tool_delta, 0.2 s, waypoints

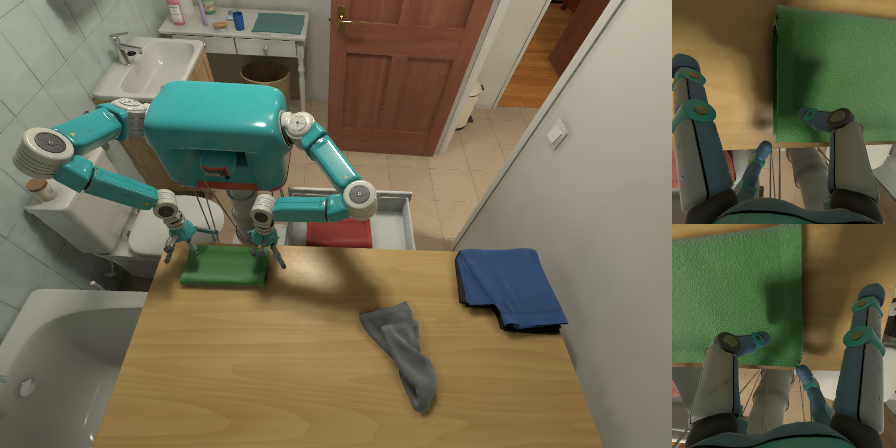R -453 996 571, 11 99 -12, -64 16 75, 46, tips 0 -30 123, 91 0 113, 0 30 123, -92 0 112. L -203 996 563, -11 99 -12, -67 -16 -72, 46, tips 0 30 123, 96 0 109, 0 -29 123, -96 0 109. Base. Camera 1881, 4 82 57, 100 -4 0

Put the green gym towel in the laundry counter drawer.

R500500498500501501501t500500500i503500497m500500500r496500496 L499500498500500499499t500501500i500500500m500500500r501500500
